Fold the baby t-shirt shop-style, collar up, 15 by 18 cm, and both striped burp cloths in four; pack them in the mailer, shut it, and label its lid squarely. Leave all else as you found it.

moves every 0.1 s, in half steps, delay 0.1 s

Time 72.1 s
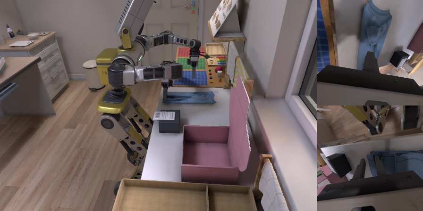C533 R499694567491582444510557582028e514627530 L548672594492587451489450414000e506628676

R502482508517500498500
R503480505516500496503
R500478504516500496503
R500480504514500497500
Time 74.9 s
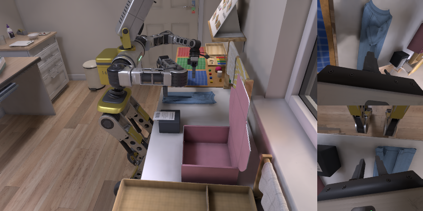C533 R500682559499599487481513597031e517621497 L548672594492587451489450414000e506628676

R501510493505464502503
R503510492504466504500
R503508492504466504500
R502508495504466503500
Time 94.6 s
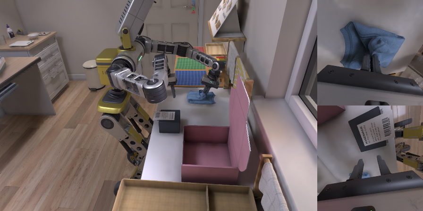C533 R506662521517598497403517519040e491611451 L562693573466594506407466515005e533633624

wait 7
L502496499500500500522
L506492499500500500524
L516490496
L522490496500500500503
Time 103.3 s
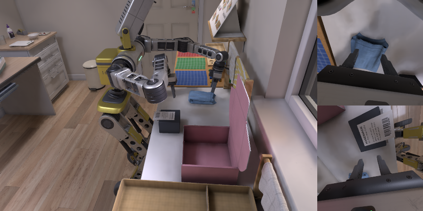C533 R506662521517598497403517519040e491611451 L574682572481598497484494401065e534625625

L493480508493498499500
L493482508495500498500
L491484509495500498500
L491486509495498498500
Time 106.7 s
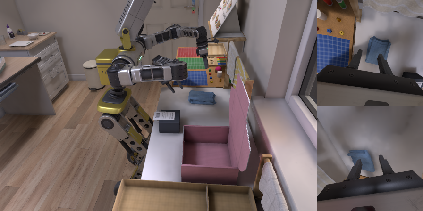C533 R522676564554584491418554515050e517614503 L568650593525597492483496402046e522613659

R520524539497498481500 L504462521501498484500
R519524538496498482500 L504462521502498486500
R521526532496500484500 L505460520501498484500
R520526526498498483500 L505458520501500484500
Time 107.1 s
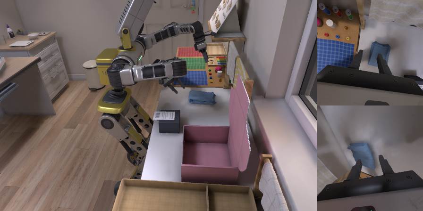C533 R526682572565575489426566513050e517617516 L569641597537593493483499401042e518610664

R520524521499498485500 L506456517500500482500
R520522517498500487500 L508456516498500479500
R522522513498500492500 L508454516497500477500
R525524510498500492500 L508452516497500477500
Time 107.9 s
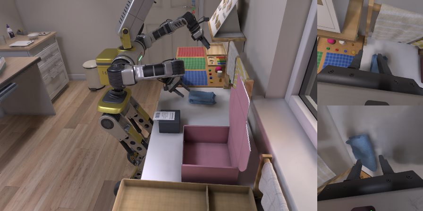C533 R535691577575565488436576511050e516621524 L572623603561579490483500401042e512608670

R506506499 L502490504e495492503
hold
hold
R500498500
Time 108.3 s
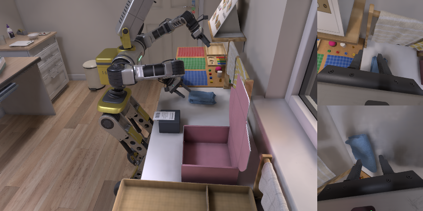C533 R536692577575565488436576511050e516622524 L572621604564577490483501401042e511606671

hold
hold
R503500501
R504502500
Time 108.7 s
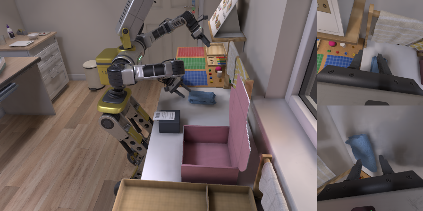C533 R536692577575565488436576511050e516621524 L572621604564577490483501401042e511607671

R506502499e500510496
R508504498e500510496
R508504498498500501500
R511502499497500499500 L500500500
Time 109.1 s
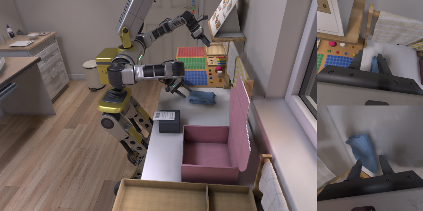C533 R538693577575565488436576511050e516623523 L572621604564577490483501401042e511606671

R513500498
R513500498
R513500498
R511500499
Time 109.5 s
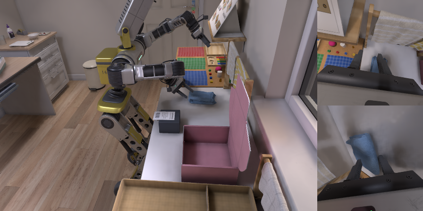C533 R541693577576564487437577510050e516622523 L572621604563577490483501401042e511606671

R510500497
R510500497
R508500498
hold
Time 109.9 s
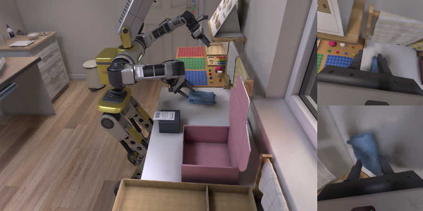C533 R543693576576564487437577510050e516622523 L572621604564577490483501401042e511606671

R502500499
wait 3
R498504501500500500493
R496506500500500500486
R494506501
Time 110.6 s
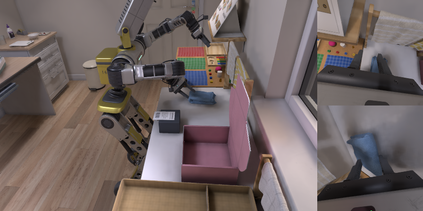C533 R543693576576564487437577510036e516622523 L572621604564577490483501401042e511606671

R494506501500500500493
R496506502
R496506502500500500493
R494506501
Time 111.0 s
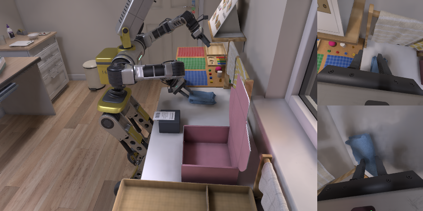C533 R542694576576564487437577510029e516623523 L572621604564577490483501401042e511606671

R494506501500500500490
R496506502500500500490
R496506502500500500494
R494506501500500500494
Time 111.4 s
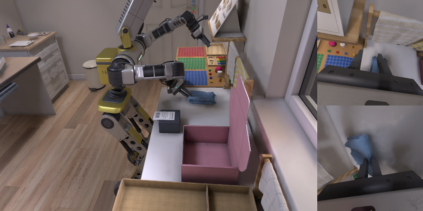C533 R541696577576564487437577510012e516624524 L572621604564577490483501401042e511606671

R494506501
hold
hold
R500502500501500502490
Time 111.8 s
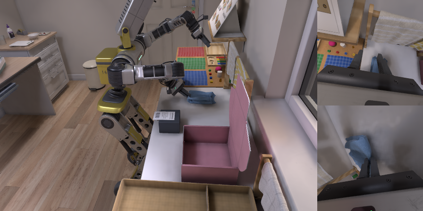C533 R540697577576564487437577510005e515624525 L572621604564577490483501401042e511606671

hold
hold
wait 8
R502494499
R504484498499500503500
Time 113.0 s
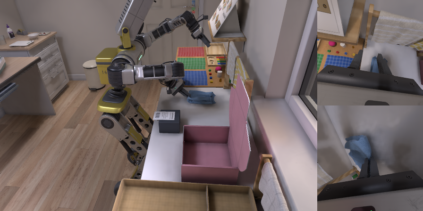C533 R540697577575564487437577511004e516624524 L572621604564577490483501401042e511606671

R508474498501500506500
R511466499502500508500
R514460497502500508500e507474474
R516454496501500511500e505474466
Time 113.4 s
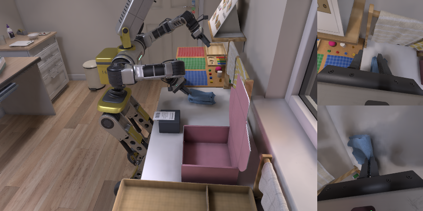C533 R541692577573567488433574511004e516620522 L572621604564577490483501401042e511606671

R517454494504500516500
R519456493505502520500
R521458494505502520500
R521456494505502520500
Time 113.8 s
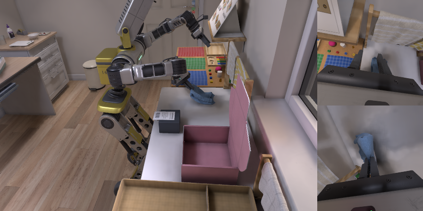C533 R545682575565576489426565513004e517615514 L572621604564577490483501401042e511606671

R521454492504502521500
R519456493504502521500
R514458493505504520500
R512460492507506519500
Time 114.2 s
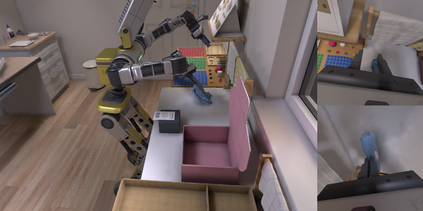C533 R550671574550586492416551517004e517609507 L572621604564577490483501401042e511606671

R511460490506510517500
R509458487507514514500
R506458486507514514500
R506460486507514514500
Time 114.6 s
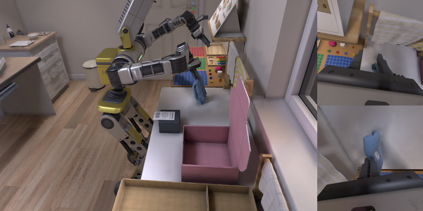C533 R552663572540591493412540525004e517606505 L572621604563577490483500401042e511606671

R505462484507516514500
R503462483507516514500
R503464483507514514500
R504466480507516514500
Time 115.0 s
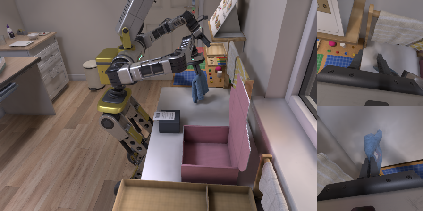C533 R553654568529596494412529537004e516604502 L572621604564577490483501401042e511606671

R502466477508518512500
R501466475506518508500
R500468469504520507500
R497468468504522507500
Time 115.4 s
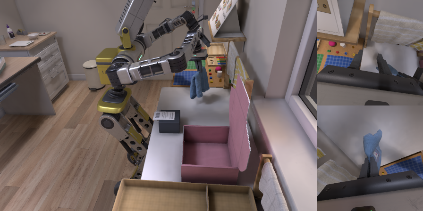C533 R553646563520598496415519550004e515601499 L572621604564577490483501401042e511606671

R496468462504522504500
R496470457504520504500
R496470453503520505500
R495472451503522505500
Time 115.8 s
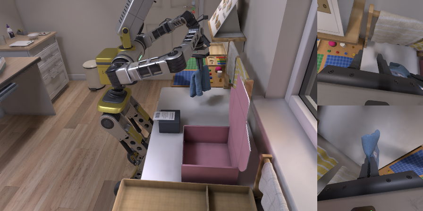C533 R552639555515599497424514563004e514599493 L572621604564577490483501401042e511606671

R494474452503522505500
R495476449503522505500
R495478449504520504500
R495480449504520504500
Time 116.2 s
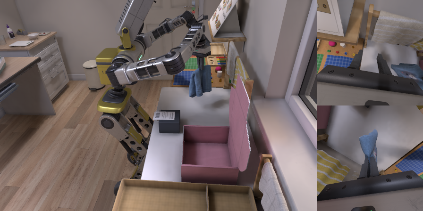C533 R551633542510599497436509576004e510597482 L572621604564577490483500401042e511606671

R495482451503522505500e478482466
R496486453503520505500e478480469
R498486452502520504500
R498488452502520504500
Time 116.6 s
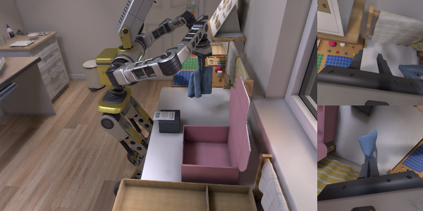C533 R550629531507600499448504586004e506594475 L572621604564577490483500401042e511607671

R497490450501518502500
R499490449501518502500
R499490449501518502500e477488471
R498490447500518504500e473480473
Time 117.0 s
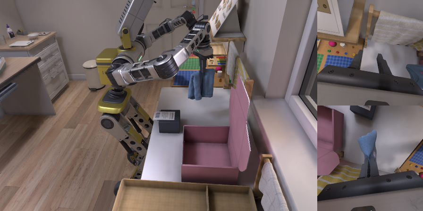C533 R550627522505600499459503591004e503594470 L572621604564577490483501401042e511607671

R498490447499518503500e476488474
R498492447501520502500e478498473
R498492447501520502500
R498492447501518502500
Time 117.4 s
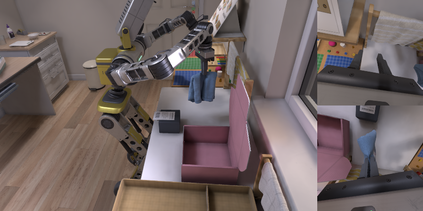C533 R549625508503600499475502597004e496592462 L572621604563577490483501401042e511607671

R498494447501518502500
R498496447501518502500e478494478
R496498448499518503500e475486481
R496498448501518502500e475492481
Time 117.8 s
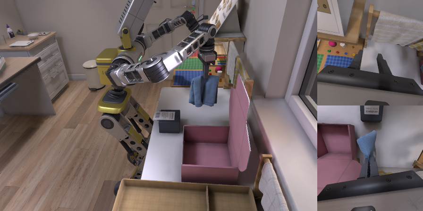C533 R549624498501600499486501599004e493592459 L572621604564577490483501401042e511606671

R496498448501514502500
R495498446501510502500
R496500448500508500500
R496500448500508500500
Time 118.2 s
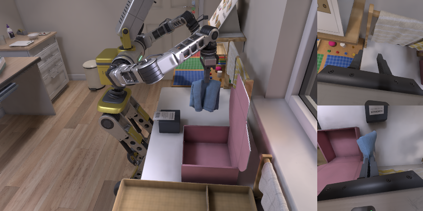C533 R548623485500600500498500600004e487592453 L572621604563577490483501401042e511607671

R495500449498508501500
R495500449498508501500
R495500446500508500500
R495500446500506500500
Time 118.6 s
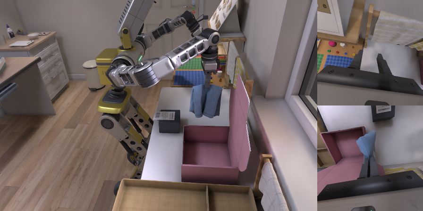C533 R547623475500600500503500600004e484593451 L572621604564577490483500401042e511607671

R495500449500506500500
R495500453500508500500
R496500470
R499500489
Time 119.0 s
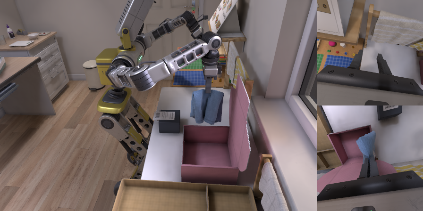C533 R546623463500600500508500600003e480595447 L572621604564577490483501401042e511607671

hold
hold
hold
R499500485500502500500
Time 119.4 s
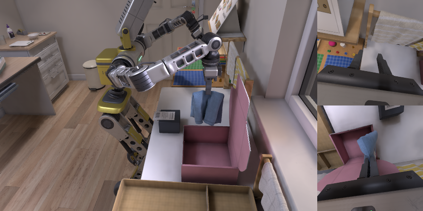C533 R546623462500600500508500600003e480595447 L572621604563577490483501401042e511607671

R497500468500504500500
R497500468500506500500
R498500479
R497500490
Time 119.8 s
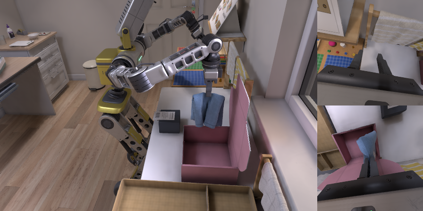C533 R545623457500600500511500599003e479595447 L572621604564577490483501401042e511607671

R498500496
hold
hold
hold
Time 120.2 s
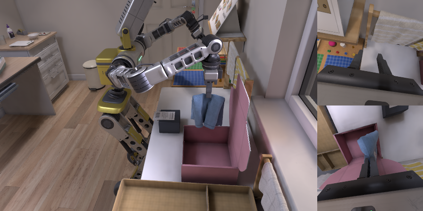C533 R545624456500600500511500599003e479595446 L572621604564577490483501401042e511607671

hold
hold
hold
hold
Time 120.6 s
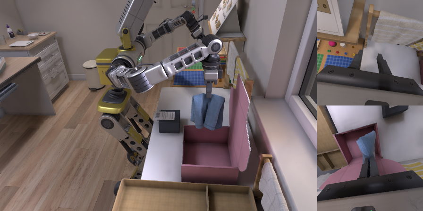C533 R545623456500600500511500599003e479595446 L572621604564577490483501401042e511607671

hold
hold
hold
hold
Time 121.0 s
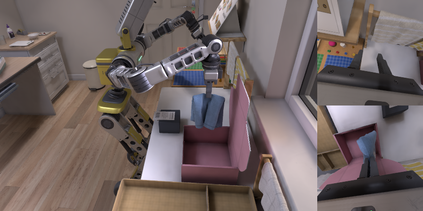C533 R545623456500600500511500599003e479595446 L572621604564577490483501401042e511607671

hold
hold
hold
hold
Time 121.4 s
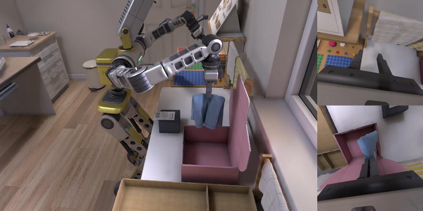C533 R545623456500600500511500599003e479595446 L572621604564577490483501401042e511607671

hold
hold
hold
hold
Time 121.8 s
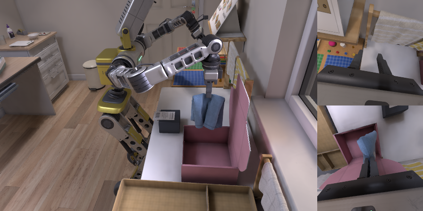C533 R545623456500600500511500599003e479595446 L572621604564577490483501401042e511607671

hold
hold
hold
hold
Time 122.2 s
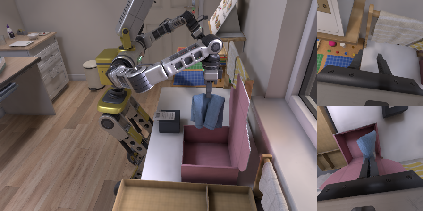C533 R545623456500600500511500599003e479595446 L572621604564577490483501401042e511607671

hold
hold
hold
hold
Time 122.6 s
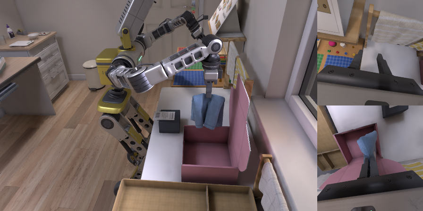C533 R545623456500600500511500599003e479595446 L572621604564577490483501401042e511607671

hold
hold
hold
hold
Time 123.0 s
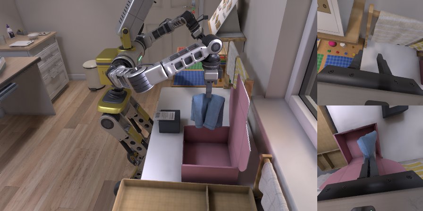C533 R545623456500600500511500599003e479595446 L572621604564577490483501401042e511607671

hold
hold
hold
hold
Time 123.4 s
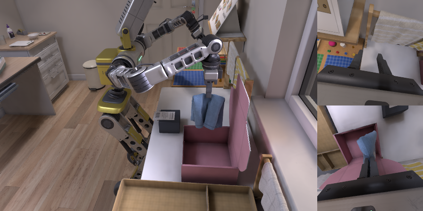C533 R545623456500600500511500599003e479595446 L572621604564577490483501401042e511607671

hold
hold
R501500506
R501500515502500499500e501492502
